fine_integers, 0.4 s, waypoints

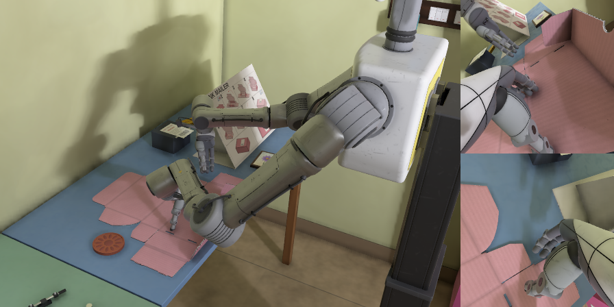R 661 -173 57, -35 44 -82, 37 -74 -56, 52, tips 13 17 134, 25 85 135, 6 85 135, -11 85 132. L 606 60 17, 2 -2 -100, -18 98 -3, 100, tips 9 7 133, 25 -108 135, 7 -109 135, -11 -109 131. Base. Camera -142 1184 1051, 39 -77 -51, -88 -48 3
66124,-17283,5686,-24932,-6337,3290,5205,1304,1682,13403,2508,8538,13542,624,8475,13497,-1112,8548,13165,60578,6003,1669,-2815,31107,-413,9962,914,742,13343,2469,-10821,13525,655,-10859,13530,-1131,-10930,13129,0,0,0

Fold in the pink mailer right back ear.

66278,-17060,3625,-24984,-6414,3200,5242,1272,1610,13335,2492,8637,13556,622,8480,13494,-1109,8564,13167,60444,6172,-235,-2820,31253,-519,8485,1162,-888,13633,2478,-10853,13606,457,-10895,13714,-1135,-10968,13131,-19,78,4
